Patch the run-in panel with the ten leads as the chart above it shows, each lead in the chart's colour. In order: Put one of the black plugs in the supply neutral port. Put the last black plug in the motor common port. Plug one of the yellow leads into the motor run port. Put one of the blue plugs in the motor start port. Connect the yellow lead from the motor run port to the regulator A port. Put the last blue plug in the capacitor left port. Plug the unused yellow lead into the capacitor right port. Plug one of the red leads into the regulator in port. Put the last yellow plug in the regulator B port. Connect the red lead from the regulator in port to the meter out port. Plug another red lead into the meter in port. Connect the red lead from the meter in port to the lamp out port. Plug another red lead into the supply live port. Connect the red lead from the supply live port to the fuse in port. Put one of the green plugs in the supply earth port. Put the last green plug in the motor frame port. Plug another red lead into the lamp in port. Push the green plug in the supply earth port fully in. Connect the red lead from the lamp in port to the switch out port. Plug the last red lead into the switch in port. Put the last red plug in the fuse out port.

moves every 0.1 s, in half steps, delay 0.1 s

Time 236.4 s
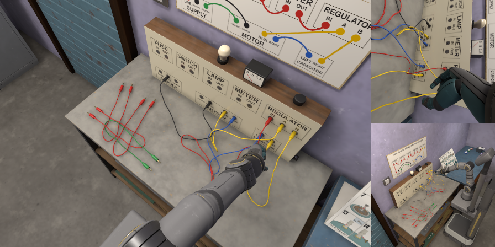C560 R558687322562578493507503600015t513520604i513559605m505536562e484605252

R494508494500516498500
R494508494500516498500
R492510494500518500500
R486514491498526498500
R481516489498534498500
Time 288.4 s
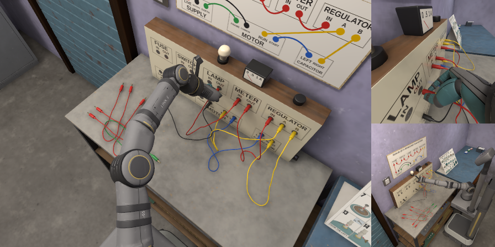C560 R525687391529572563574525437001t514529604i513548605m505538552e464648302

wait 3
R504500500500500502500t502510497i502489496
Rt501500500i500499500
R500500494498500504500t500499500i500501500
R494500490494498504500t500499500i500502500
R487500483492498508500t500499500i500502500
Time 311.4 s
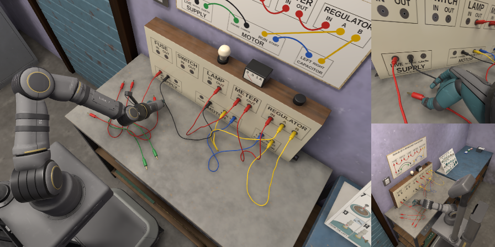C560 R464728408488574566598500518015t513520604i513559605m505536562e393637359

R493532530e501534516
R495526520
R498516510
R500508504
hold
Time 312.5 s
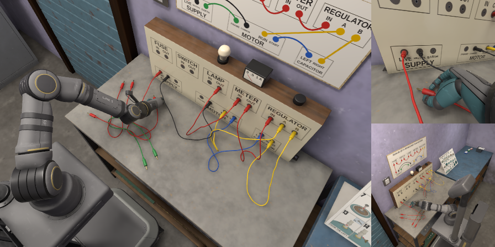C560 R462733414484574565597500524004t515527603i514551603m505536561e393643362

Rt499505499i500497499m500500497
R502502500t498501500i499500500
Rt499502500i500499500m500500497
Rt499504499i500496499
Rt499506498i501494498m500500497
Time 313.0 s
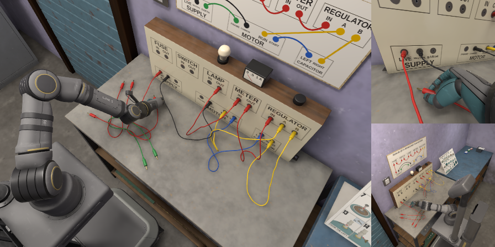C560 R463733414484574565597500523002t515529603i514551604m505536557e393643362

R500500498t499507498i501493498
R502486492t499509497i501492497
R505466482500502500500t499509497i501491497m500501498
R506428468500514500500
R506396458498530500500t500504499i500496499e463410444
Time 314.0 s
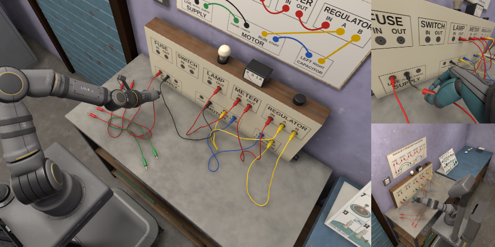C560 R463708407504576565600500494002t513529603i513550604m505537553e382624348

R454394588494572502500t501511497i501490497
R471416613494568502500t501511496i501489496
R492440623494562500500t501512496
R515468607496546500500i502488496
R526490581496530500500t502512496
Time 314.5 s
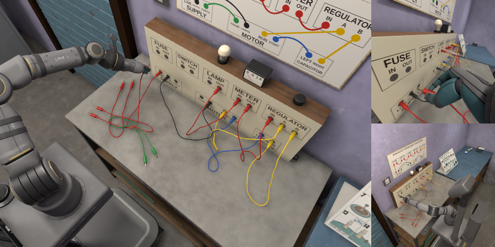C560 R457688424531579552586500448001t513530603i513550604m505537552e373632351

R522500547
hold
Rt502510497i502489497
Rt501505499i501494499
Rt501504499i501495499
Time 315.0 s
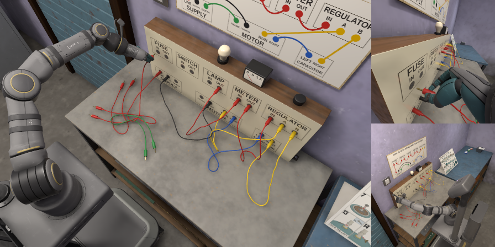C560 R461687434538580546578499437001t513530603i513550604m505537552e382641360

Rt500504499
Rt501506499i501494498m500500501
hold
hold
hold
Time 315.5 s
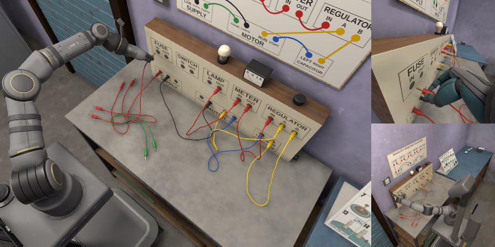C560 R461687434538580546578499438002t513529604i514550605m505537553e382641360

hold
R508500506500508502500
R512502509500516502500t501508497i501492497
R517502513
R515502513t501509497
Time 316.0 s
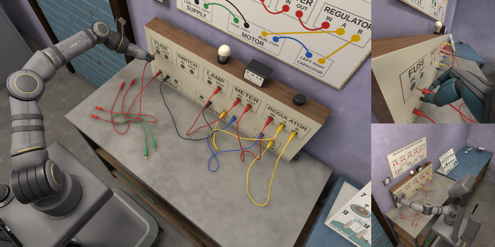C560 R462687435539581544575500434001t513530604i514550605m505537553e383643361

R511498512m500500499
R508496508
R506496506
R506496504
R504496504
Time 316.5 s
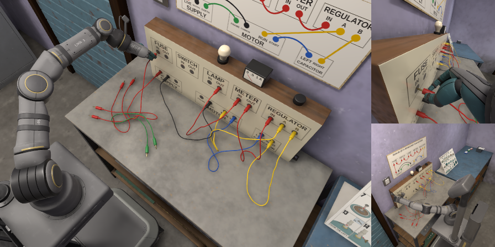C560 R464687437540581544574500432001t513530604i514550605m505537552e388646363

hold
R504498502
hold
hold
Rt502510497i501489497
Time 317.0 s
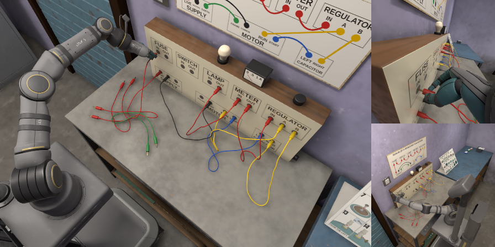C560 R464687438540581543574500432001t513530604i514550605m505537552e389647363

Rt503512496i502487496
Rt503514495i502485495
Rt503516494i503484493
Rt504519492i504480491
R504500504
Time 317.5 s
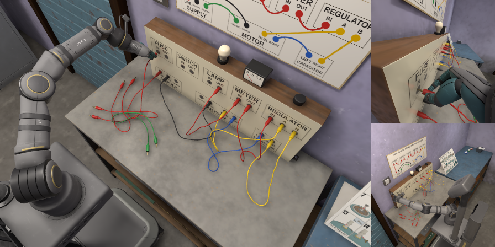C560 R464687438540581544574500432000t513530604i513549605m506537552e389647363

R506500504t504520491
R508500506t503520492
R508502506
R506502508
hold
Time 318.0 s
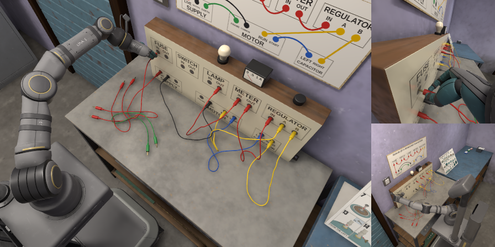C560 R465687438540581543574500432000t512531604i513549605m506537552e390647364

R504500510
R506500508
R506498506
R506500502
R506502502
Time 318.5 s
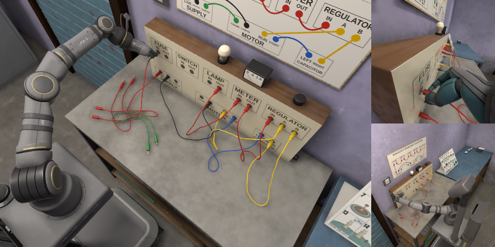C560 R465686439540581543573500432000t512532604i513549605m506537552e392648364

hold
hold
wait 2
Rt503510497i502490497
R502502500t500501500i500499500
R498504496502498498500t500499500i500501500
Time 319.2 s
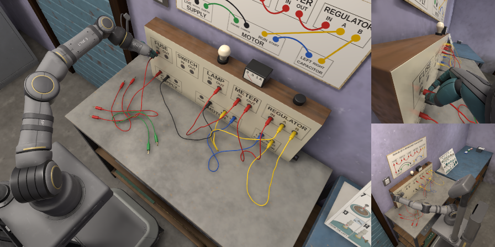C560 R465686439540581544574500432000t512531604i513549605m506537552e392648364

R493504488504496498500t500499500i500501500
R487506479504494498500t500498499i500502499
R483506473504494498500t500498500i500502500
R487502477t500497499i500503499
hold
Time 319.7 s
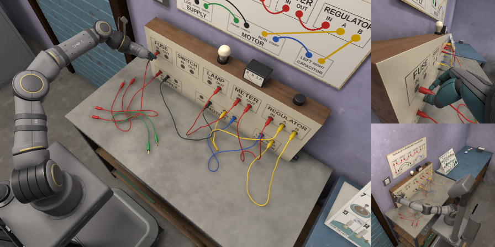C560 R463687436540579547576500435004t512528604i513553605m506537552e386645362

Rt500497500i500501500m500500502
R502500498m500499505
Ri500500501
Rt501498501m500500504
R502500498t501503501i500496500m500500506
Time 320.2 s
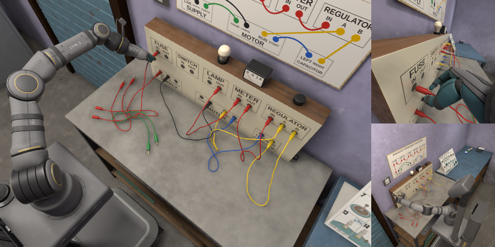C560 R462687435540579547576500435008t512525604i513555605m506536557e383643361

Ri500495500
Rt500505500i500495500
R502500498t500506500i500495500
Rt500505500i501495500
Rt500505500i501494500
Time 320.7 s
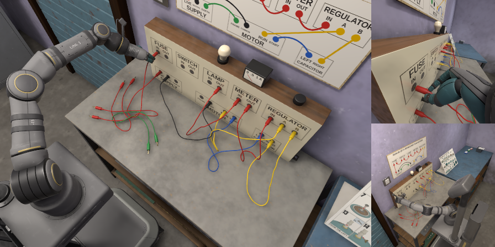C560 R462687435540579547576500435001t513529605i513549606m506536562e383643361

Rt501504498i501495498
Rt501511496i502488495m500500498
R504500502t502516493i503484492m500500497
R508498508t501513495i502488495
R513496513t501514495i501487495m500500497
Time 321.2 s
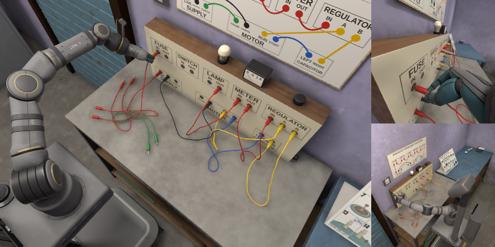C560 R462687435540579547576500435000t513532604i516546605m506536560e383643361

R515496521t502516494i501483493m500500497
R515498521500498500500t503519492i503481491
R515498521t504520492i504479490m500500497
R513498517
R513498515t504517493i504481492m500500498
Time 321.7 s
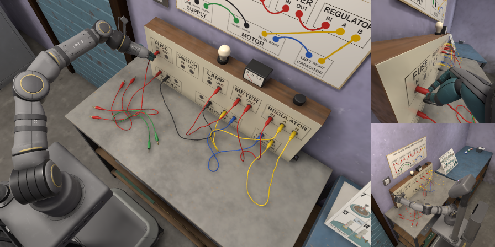C560 R464687437540579546576500434000t511533604i513547605m506537556e386645362

Rt503512496i502486495m500501499
Rt503506498i502491497m500501501
Ri502491497m500500502
hold
Rm500499503
hold
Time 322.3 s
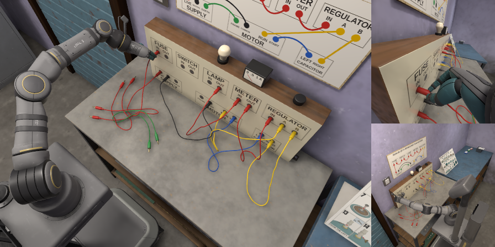C560 R464686438540579546576500435000t507532604i513549606m506537556e388646363

Rt507509498i501488496
Rt508510497i502487495
R506502506t506508498i502490497m500500499
R500504498t502503499i501496499m500500499
R496506490t500499500i500501500m500500499
R493506488t500498500i500501500m500500501
R495500488t500498500i500502500m500500501
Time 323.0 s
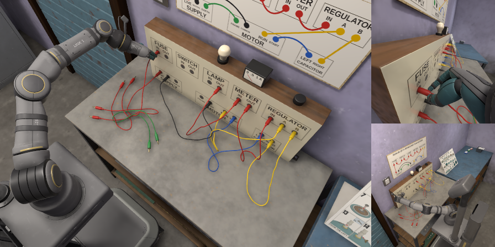C560 R464686437540579547576500435000t507531603i514550606m506536558e386645362

R491478482t500498500i500502500
R487458469496498502500t501494500i499506499
R479444437478490507500t503491500i499508499m500500502
R477446405461482514500t504492501
R482476381445476521500t504494501
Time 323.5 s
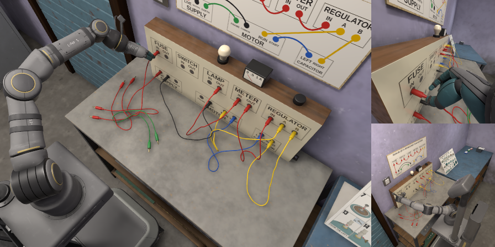C560 R461682433538580545577499436007t507526604i513555606m506536559e382639359

R490510374437472523500t503497501i500501500m500500502
R496540378433472525500t502499500
R501554386431470525500
R503560390431470525500t501500500
R505562394431470525500
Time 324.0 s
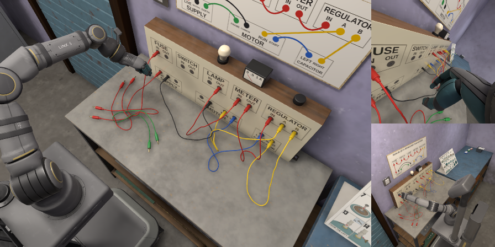C560 R458684408520597514588488455015t512520604i513559605m506536562e380626349

R503564394433470525500
R503564396433470525500
R503566392433470523500
R503570390433470523500
R503580388433472523500
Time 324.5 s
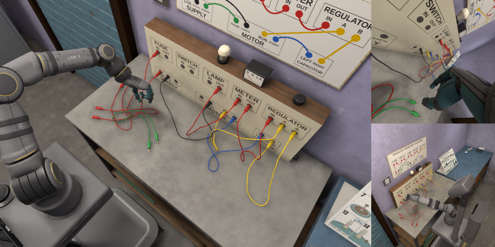C560 R458697385505595470597489481015t512520604i513559605m506536562e382623347

R503588390437472523500
R504586406449478518500
R503574428467484514500
R502548458482492507500
R501526480
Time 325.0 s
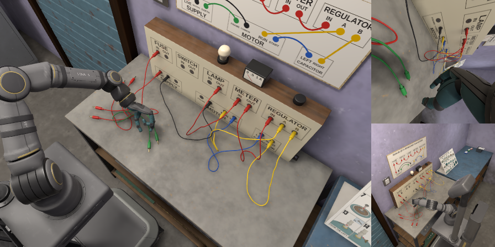C560 R459712364502576436600499501015t512520605i513559605m506536562e383628352

hold
R502502498
hold
hold
R508510506504496500500
R517520513508490502500
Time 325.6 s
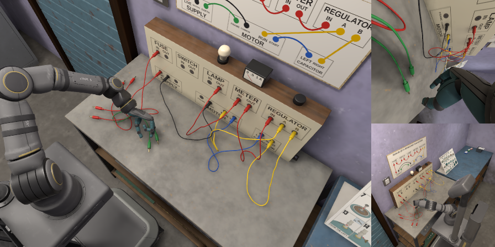C560 R459716361502574433600500503015t512520605i513559605m506536562e383629353

R523534519512484501500
R525540523514478503500
R525544521516474503500
R525546521518472503500
R523548517516476501500
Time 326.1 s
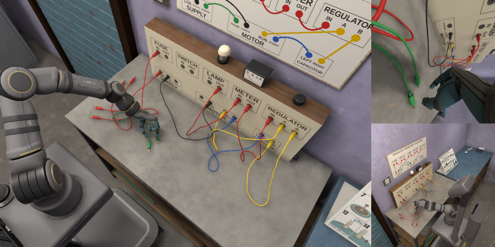C560 R463723366508580440599501515015t512520605i513559605m506536562e384631355

R521548517514482501500
R515544511
R510534508
R506520502502498500500
hold
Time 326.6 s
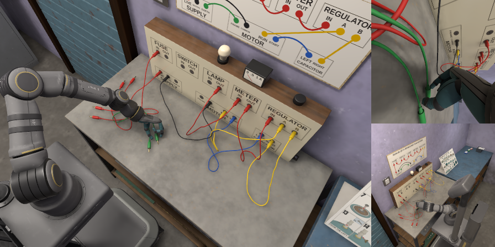C560 R466732369513584447597500525015t512520605i513559605m506536562e385636358

R502502500
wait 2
Rt500505500i500495500
R502502500
Rt500505500i500495500
R502504500t500504500i500495500
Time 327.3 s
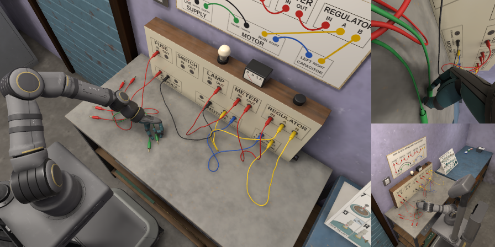C560 R467732369514584447597500525010t512523605i513556605m506536562e385637358

Rt500505500i500494500
Rt501505500i501494500
R500504498t501505500i501492500
R500502498t500505500i501491499
R498486500t500503500
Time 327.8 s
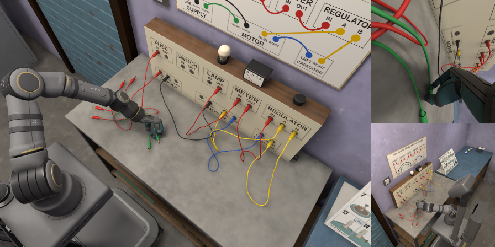C560 R467732369514584448597500525003t513529605i513553607m506536562e385637358

R498466504500496502500t501505498i502489496
R497442514500478500500t501512496i502487495m500500498
R497428522500456498500t501511496i501490496m500500497
R498428532498438496500t501510497i501493498
R500436538498428496500t501509497m500500497
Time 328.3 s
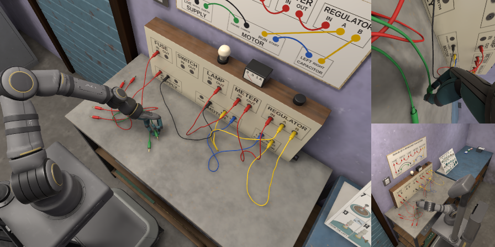C560 R466725371519584449594499534001t513529605i513549606m506536560e383632355

R504450546498424496500m500500497
R506460550500422496500
R508470552500422496500t501509497i502489496m500500497
R509478554500422496500t501510497i502488496
R511484554500422494500t501512496i502486495m500500497
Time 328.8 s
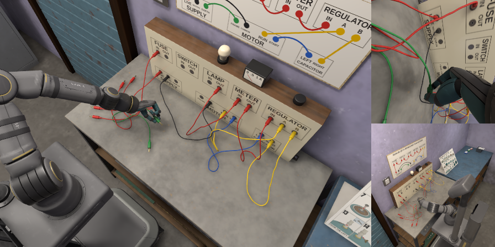C560 R468715380544583465565498576001t513530604i513550606m506536556e376627349

R513490553498422494500t501514495i502486495
R515492553500422494500t502515494i503484494m500501498
R517494553500422496500t502516494
R517496553500420496500
R517496553500420496500
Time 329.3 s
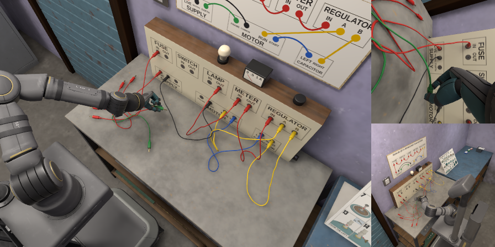C560 R470713392559580493516497599001t513530604i514549606m506537553e375635354

R517498555500420496500e576526532
R519500555500422496500e584528530
R521504557500422496500e592538530
R523506559500422496500e599540525
R527510563500420496500e605548519
